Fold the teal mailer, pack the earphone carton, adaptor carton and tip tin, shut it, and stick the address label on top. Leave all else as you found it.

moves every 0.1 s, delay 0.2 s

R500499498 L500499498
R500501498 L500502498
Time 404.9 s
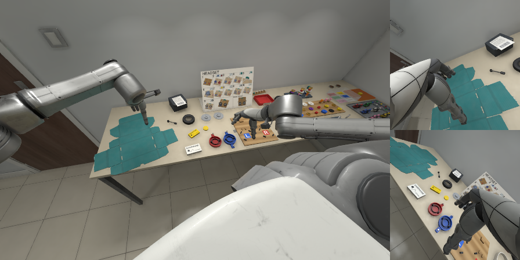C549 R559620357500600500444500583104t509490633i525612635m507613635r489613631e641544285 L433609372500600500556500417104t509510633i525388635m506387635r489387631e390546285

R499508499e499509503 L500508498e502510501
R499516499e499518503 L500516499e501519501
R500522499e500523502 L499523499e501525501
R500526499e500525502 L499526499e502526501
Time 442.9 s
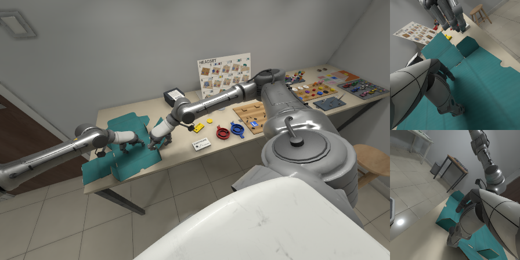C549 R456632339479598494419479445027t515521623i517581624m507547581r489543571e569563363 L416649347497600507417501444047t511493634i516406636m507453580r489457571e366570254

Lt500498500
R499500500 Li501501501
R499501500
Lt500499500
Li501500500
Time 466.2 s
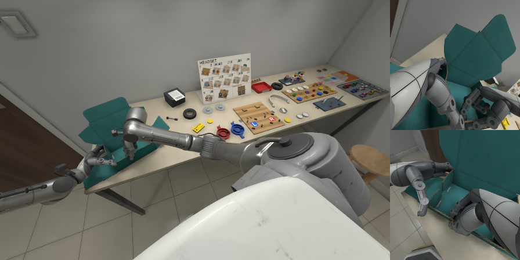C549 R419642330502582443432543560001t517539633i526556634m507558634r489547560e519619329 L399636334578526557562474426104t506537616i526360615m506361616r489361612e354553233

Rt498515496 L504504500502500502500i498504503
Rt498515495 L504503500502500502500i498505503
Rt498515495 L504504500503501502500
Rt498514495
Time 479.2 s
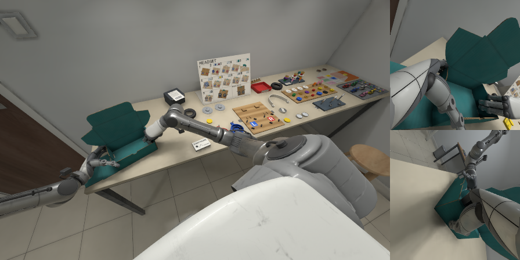C549 R438646360461589525426486434005t517540633i526562635m507562634r489547559e553619335 L399638334577526559564481425104t506534619i524367621m506368621r489363615e353556234

Rt500509497 Lt500495503i500502501m500501501
Rt500508498i499497499m499498500 Lt500496502
Rt500508498 L500504502t500497502i501500500
R501513499t500507498
R501514499t500507498m500499499 Lt500497502
Rt500507498 Lm500500499
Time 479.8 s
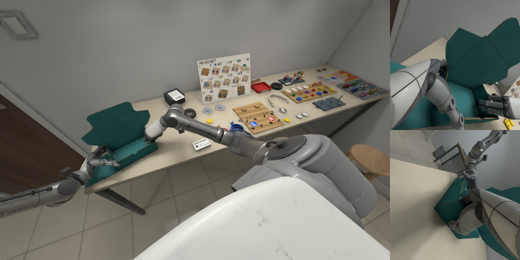C549 R438646360461589525426486434006t517540633i525562635m506562634r489547559e552619335 L399637334576526559564481425104t506534619i525368621m506368622r489364615e353556234

Rt500507498i500498499
Rt500507498 Lt500497502
Rt500507498
Rt500508498i499497499m500498500 Lt500496502m500500501
Rt501514495i499494498m500495498 Lt500492504i500503501m500502501r500501501
Rt501515495 L499503502t499487507i500506503m500504501r500502501
Rt501515495i499493498m500495498 Lt499483510i500508504m500505502r500503501
Rt501515495 Lt499484509
R501515499t501515495 Lt499487506i500506503
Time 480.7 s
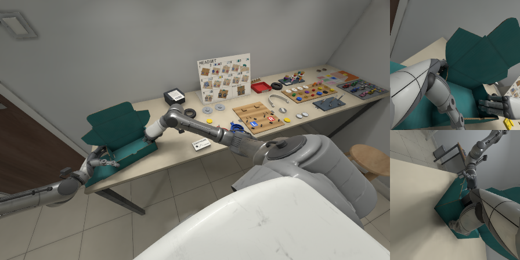C549 R438646360461589525426486434005t517540633i526561634m507562634r489547559e553619335 L399637334577526559564481425104t506533619i525369622m506368622r489364616e353556234

Rt501515495 Lt499488506m500503501
Rt501515495 Lt498488506
Rt501515495 Lt498489505
Rt501515495 Lt498489505i500505503
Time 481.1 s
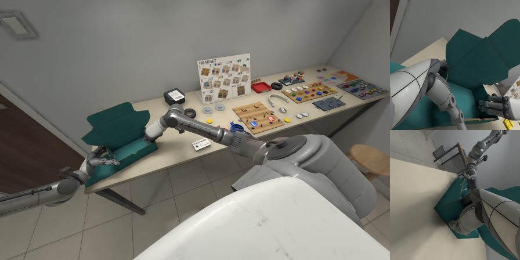C549 R438646360461589525426486434005t517540633i526561635m507561634r489547559e553619335 L399637334577526559564481425104t507527623i524372623m506370623r489366616e353556234

Rt501515495 Lt498490505
Rt501514495i499494498 Lt498490504r500500501
Rt501512496i499495499m500496499 L500504503t498492503i500505502
Rt501511497i499496499m500497499 Lt498493503i500504502
R501517499t501510497 Lt499493504m500502501r500501501
R501519499t501510497m499498499 L500504503t499494503i501502501
Rt501510497i499497498 Lt499494503r500502501
Rt501509497 Lt499495502
Rt500509497i499497499m500498499 Lt499495502
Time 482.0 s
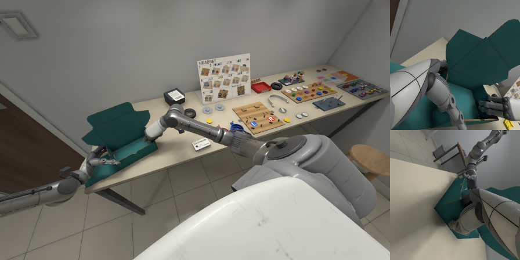C549 R438646361461589525426486434005t517540633i525561635m506562634r489547559e552619335 L399637335576526559564481425104t507526625i524373624m506371623r489366617e353556235

Rt500509497 Lt499495502
R501519499t501510497 Lt499494503m500501500
Rt501512496i499495498m500496498 Lt499495501i500502501
Rt501513496 L500503501t499497502i500503503m500502502
R501521499t501513496 Lt499500501i500502502
